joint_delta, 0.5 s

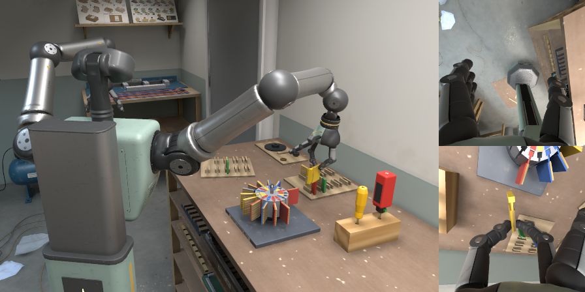R joints 26 134 -40 92 -77 46 22, 264 -674 189, 9 11 -99, 62 77 15, 2, tips 0 -8 145, 23 104 128, 0 12 147, -23 104 128. L joints 143 15 -142 68 -84 57 -147, 606 235 279, 0 0 -100, 0 -100 0, 126, tips 0 76 145, 23 -74 147, 0 -74 147, -23 -74 147. Torso joints 632. Base. Camera -886 -481 678, 93 12 -35, 13 -99 -1

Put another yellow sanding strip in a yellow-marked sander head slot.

R513542505560522520546498t500510496i500500500m500485494r500500500 L500502502503500498502500 B500500500
